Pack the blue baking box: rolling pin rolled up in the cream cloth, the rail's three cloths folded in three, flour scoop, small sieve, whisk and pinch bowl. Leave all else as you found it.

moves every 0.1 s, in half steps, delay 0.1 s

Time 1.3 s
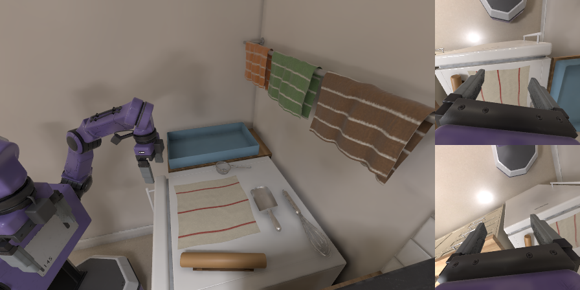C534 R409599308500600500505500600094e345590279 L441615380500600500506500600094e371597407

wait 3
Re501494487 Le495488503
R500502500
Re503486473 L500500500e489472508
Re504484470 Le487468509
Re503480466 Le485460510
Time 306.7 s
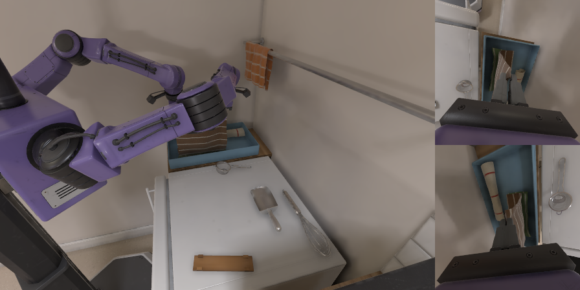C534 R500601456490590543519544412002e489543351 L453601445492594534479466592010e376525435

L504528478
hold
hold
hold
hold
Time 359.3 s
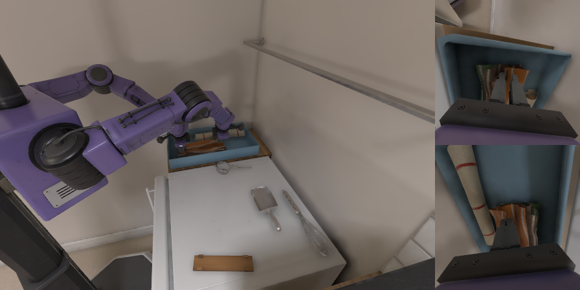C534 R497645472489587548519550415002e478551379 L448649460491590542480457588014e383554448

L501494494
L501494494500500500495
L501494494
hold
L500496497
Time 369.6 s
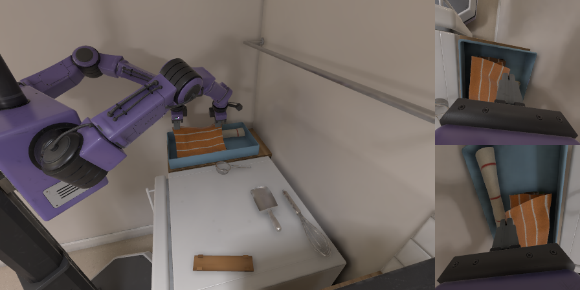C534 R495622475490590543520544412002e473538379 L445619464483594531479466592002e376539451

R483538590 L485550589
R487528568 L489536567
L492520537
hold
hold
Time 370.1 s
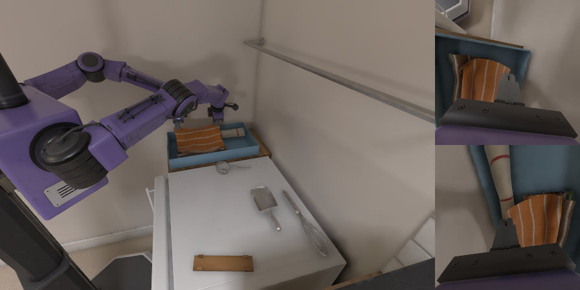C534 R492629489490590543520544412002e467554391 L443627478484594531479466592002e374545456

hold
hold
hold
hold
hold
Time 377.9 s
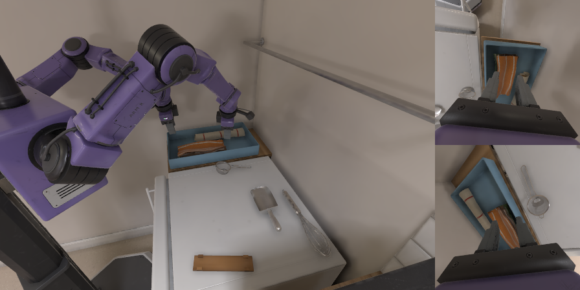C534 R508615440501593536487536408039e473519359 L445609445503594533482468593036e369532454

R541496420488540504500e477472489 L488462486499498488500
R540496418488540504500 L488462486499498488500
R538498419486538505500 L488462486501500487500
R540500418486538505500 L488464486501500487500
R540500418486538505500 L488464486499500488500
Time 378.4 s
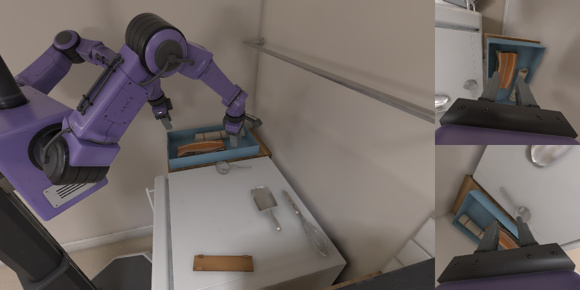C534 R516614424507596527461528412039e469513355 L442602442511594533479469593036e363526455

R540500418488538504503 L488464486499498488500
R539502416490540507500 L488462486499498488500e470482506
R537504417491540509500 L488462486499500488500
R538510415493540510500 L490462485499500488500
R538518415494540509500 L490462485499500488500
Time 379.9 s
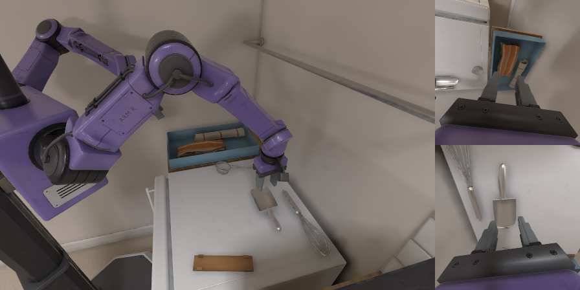C534 R538630373501600509405504468045e478519346 L438588437526591532474475593036e351517456

R525540438496528505500
hold
hold
R499500496500502500500
hold
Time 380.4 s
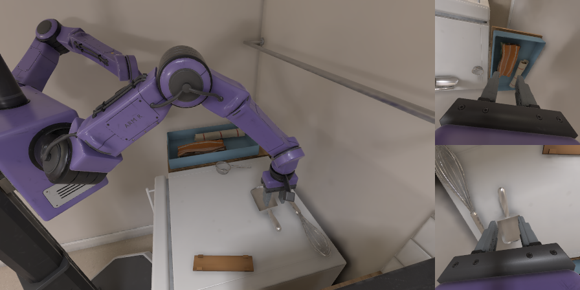C534 R542636363499600507402500483045e482525344 L438588437526591532474474593036e351518456

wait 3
R500500500 L500500500
L500500500
hold
hold
R503522500500500500497
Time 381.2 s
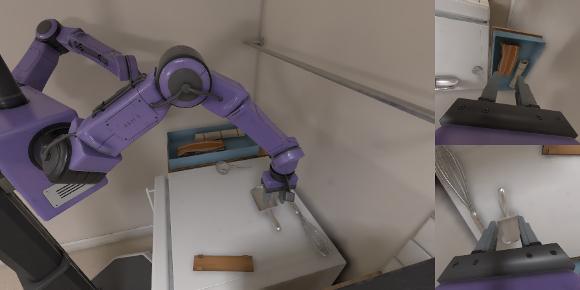C534 R542636363499600507401500483045e482525344 L438588437526591532474474593036e351518456

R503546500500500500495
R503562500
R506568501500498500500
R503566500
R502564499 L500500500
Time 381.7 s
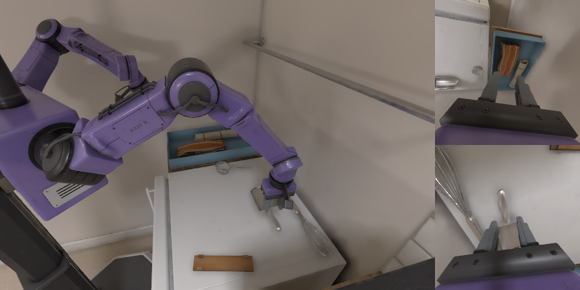C534 R543645363498600507402500482040e485530345 L438588437526591532474474593036e351518456

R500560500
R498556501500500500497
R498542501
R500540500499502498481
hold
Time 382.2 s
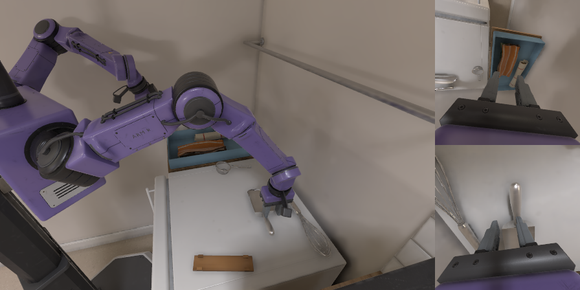C534 R542652363498600508402499481023e489537345 L437587436527591532474475593036e351517456

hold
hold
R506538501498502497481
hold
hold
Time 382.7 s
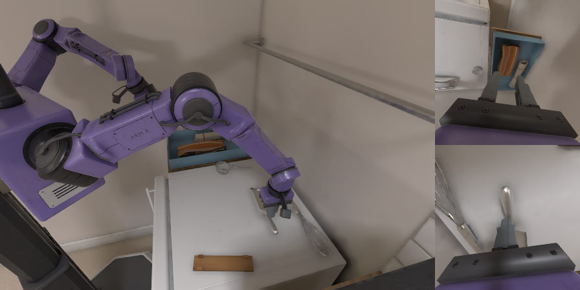C534 R542652363498600508402499482000e489537344 L436587436527591532474475593036e351518456

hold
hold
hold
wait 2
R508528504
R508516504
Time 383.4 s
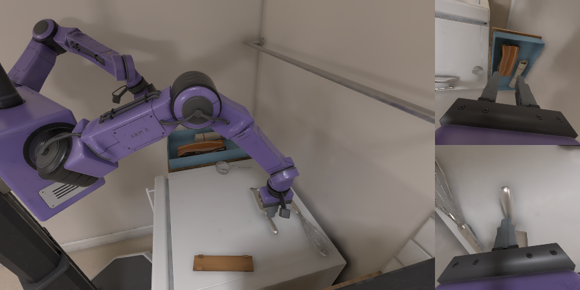C534 R542652363499600507402500482000e489537345 L436587436527591532474475593036e351518456

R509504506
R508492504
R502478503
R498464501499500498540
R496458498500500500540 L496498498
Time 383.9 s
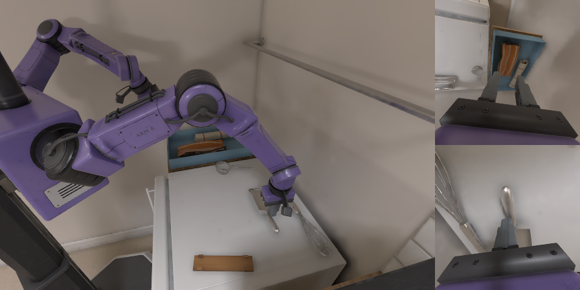C534 R543651364498600507402500482000e488535345 L439588437526591532474474593036e351518456

R498460497500500500540
R500474497500500500514
hold
R501496502
hold
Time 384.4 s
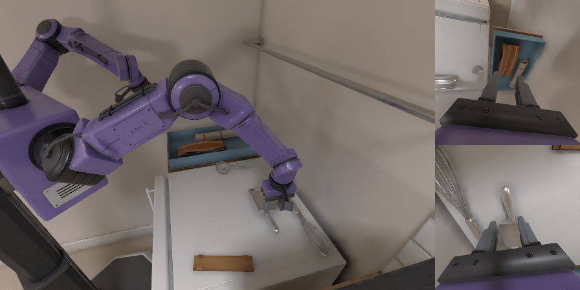C534 R543645363499600507402500482044e486531344 L438588437526591532474474593036e351517456

hold
hold
hold
hold
hold
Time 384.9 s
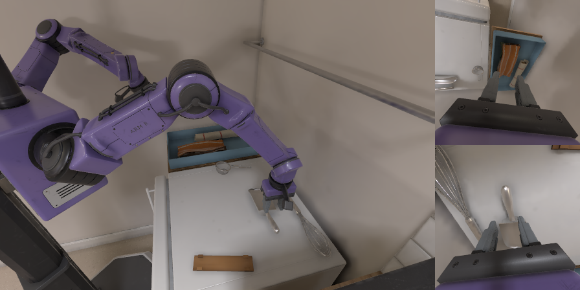C534 R543645363499600507402500482044e486531344 L438588437526591532474474593036e351517456

L498500501
hold
hold
hold
R492516496500496500497
R484532492500494500500
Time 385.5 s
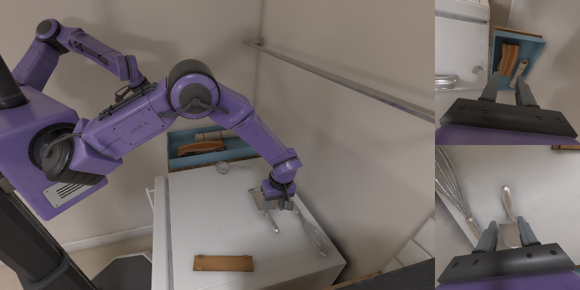C534 R543645363499600507402500482044e486531344 L438588437526591532474475593036e351517456

R484546492
R489550495
R493550497
R497548500
R500534500
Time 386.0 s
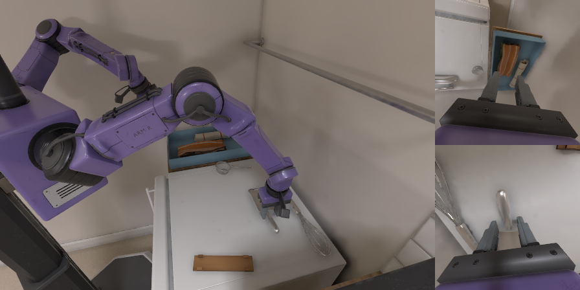C534 R541653362499600507402500480041e488535344 L438588437526591532474474593036e351517456

hold
hold
hold
hold
R500500500500500500483
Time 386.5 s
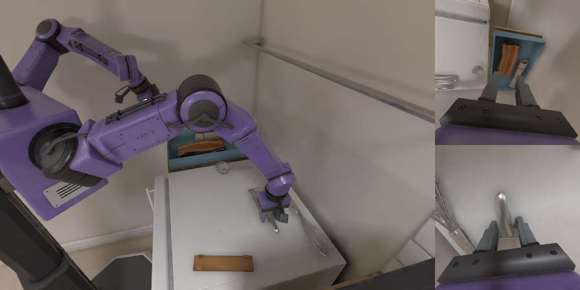C534 R541657362499600507402500480041e489538344 L438588437526591532474474593036e351517456

hold
hold
hold
R497500500500500500476
hold
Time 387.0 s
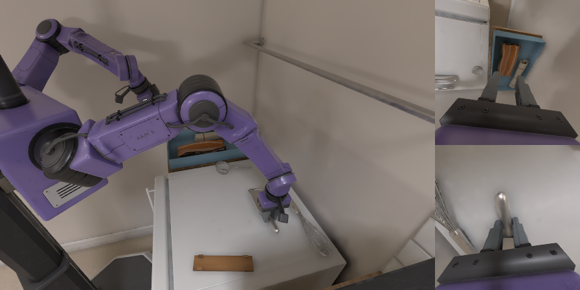C534 R541657362499600507402500480017e489538344 L438588437526591532474474593036e351518456

hold
R500500500
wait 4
R500478500
R500454503
R499436506e480456502
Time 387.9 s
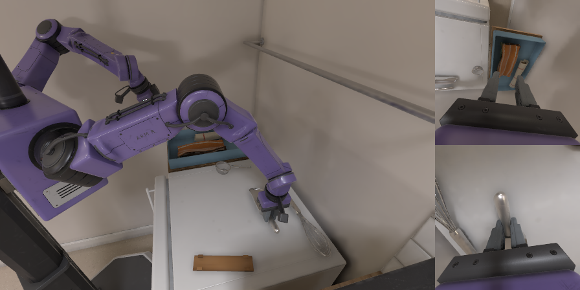C534 R541656362499600507402500480017e489537344 L438588437526591532474474593036e351518456

R496432508e476454505
R495432513500508500500
R492436520500516500500
R490438534500522500500
R484440546501526502500
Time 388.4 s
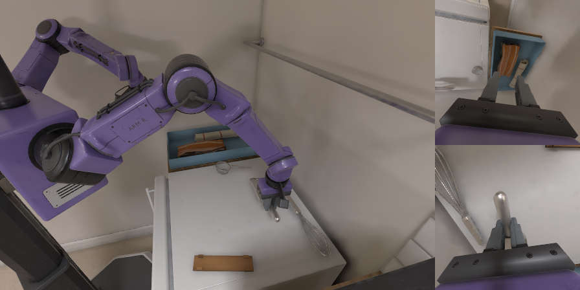C534 R540643365499600507401500484017e484528345 L438588437526591532474474593036e351518456

R480442558500526500500
R476446566501526502500
R476454571500526500500
R476464571500528500500
R477474568500532500500
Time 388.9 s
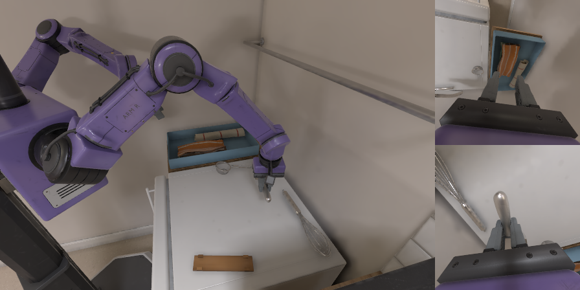C534 R536632377501600507400500503017e478521352 L438588437526591532474474593036e351518456

R479482567501538502500
R480486568501542502500
R479488571503542500500
R479490571502542499500
R478492572500542500500
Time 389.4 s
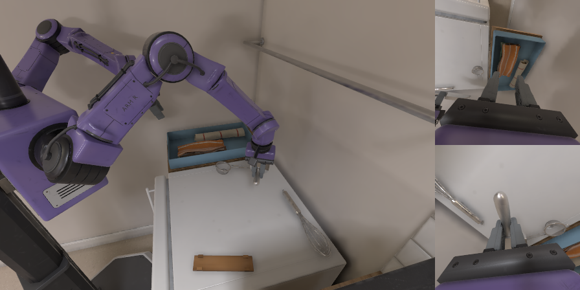C534 R532629390502600507404500529017e472519362 L438588437526591532474474593036e351518456

R479492574500544500500
R478492577500544500500
R477494578502544499500
R476496581502544499500
R476496581502544499500
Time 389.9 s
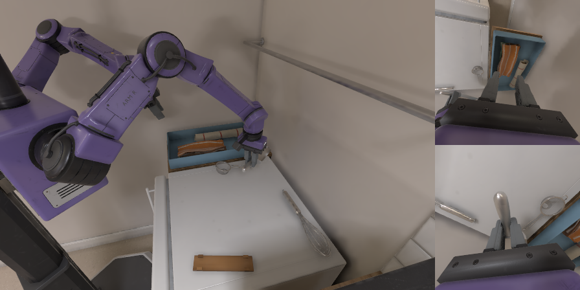C534 R528628405504600506417500556017e466521373 L438588437526591532474474593036e351518456

R478496579501542502500
R483498559501530502500
hold
hold
R498498504
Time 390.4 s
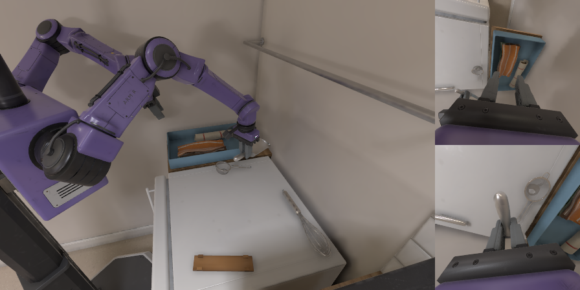C534 R524627417505600505432500573017e461525381 L438588437526591532474475593036e351518456

Re493502507
hold
hold
hold
hold
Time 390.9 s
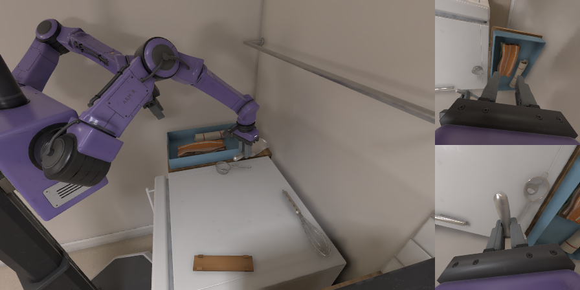C534 R524627418505600505432500573017e460525382 L438588437526591532474475593036e351518456

hold
hold
R502498499
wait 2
R500500497 B500500505
B500500519
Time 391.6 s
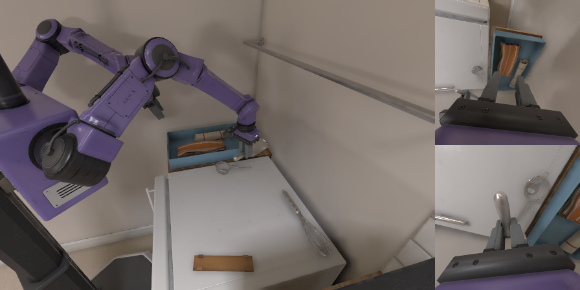C534 R524627417505600505432500573017e460525382 L438588437526591532474475593036e351518456

R498498501499500498500 B500500538
L495500503 B500500551
R493496507 B500500553
R495498503 B500500543
B500500525
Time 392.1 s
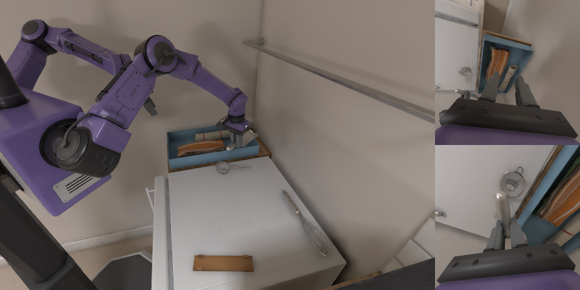C534 R515627439505600505422500563017e455525396 L427588446522591535462475589036e338518453

R505500494
L507500493
hold
hold
R497498502
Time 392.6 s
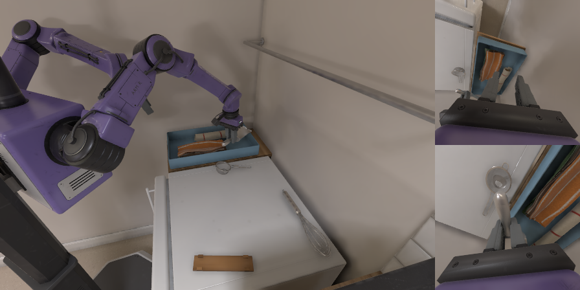C534 R512627445504600506420500560017e454525400 L423588448520591536458474587036e334518452

hold
hold
hold
hold
hold
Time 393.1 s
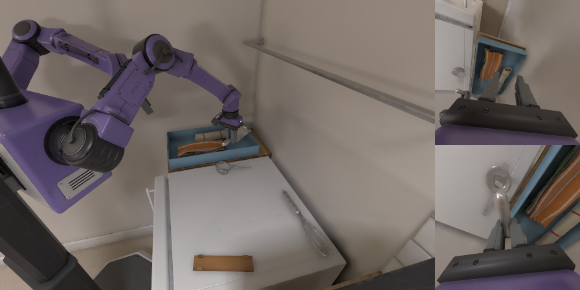C534 R511627445504600505420500560017e454525399 L423588449520591536458474587036e334518452

hold
R493500517500516500500
R488504535500530500500
R485508548500542500500
R485512552502546499500
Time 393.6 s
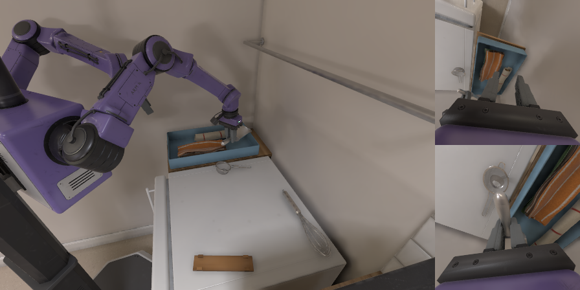C534 R511627447505600505424500565017e453527401 L423588449520591536458474587036e334518452

R486516549502548499500
R487518544502546499500
R491524536502538499500
R493530532500530500500
R498540528500522500500
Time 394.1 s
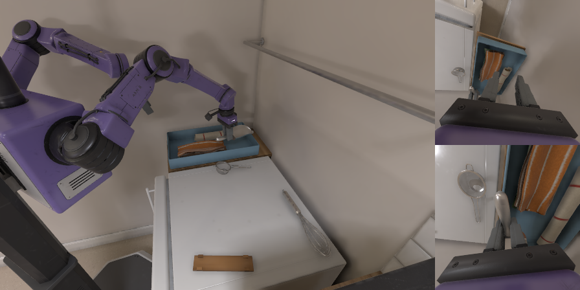C534 R508631456506600503448500585017e450534406 L423588449520591536458474587036e334518452

R498544526501516502500
R500536517503510500500
R501520509502506499500
hold
hold
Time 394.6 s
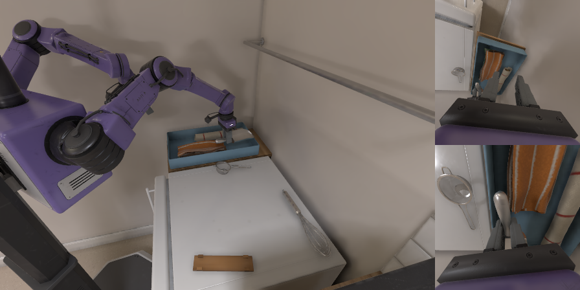C534 R508638461506600503458500591017e451541409 L423588449520591536458475587036e334518452

hold
hold
R496500515503514500500
R491502529504528502500
R489502540506540501500
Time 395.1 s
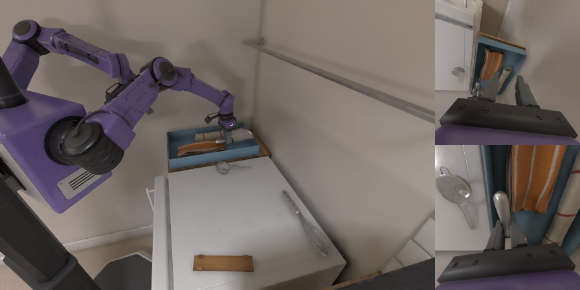C534 R508638461507600503459500591017e451542409 L423588449520591536458475587036e334518452

R488504542506544501500
R490504541507544500500
R491508536507544500500
R494508529507544500500
R494512526507544500500
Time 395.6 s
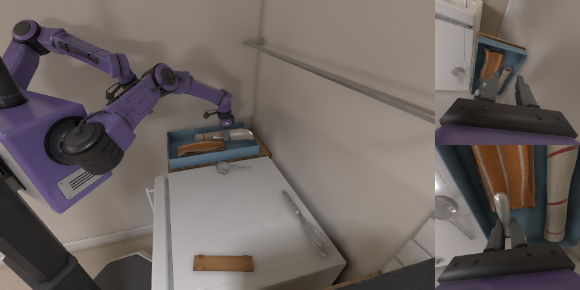C534 R506639469507600505487496599017e451547411 L423588449520591536458475587036e334518452

R495518521506534501500
R497526517503524500500
R499534513503516500500
R500542510500510500500
R500532507500506500500
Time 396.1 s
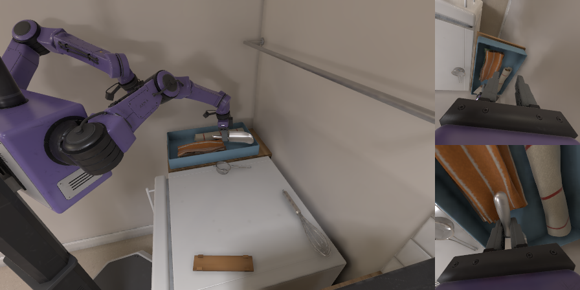C534 R505643473508600506509493599017e451553412 L423588449520591536458475587036e334518452

R500520503
hold
hold
hold
hold
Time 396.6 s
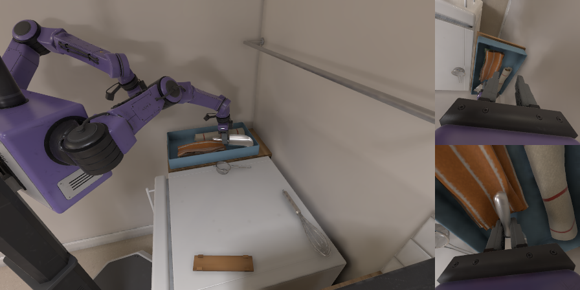C534 R505648474508600506512493599017e452557413 L423588449520591536458475587036e334518452

R500514500
R497528500
R497534500
R498530501
R500518500
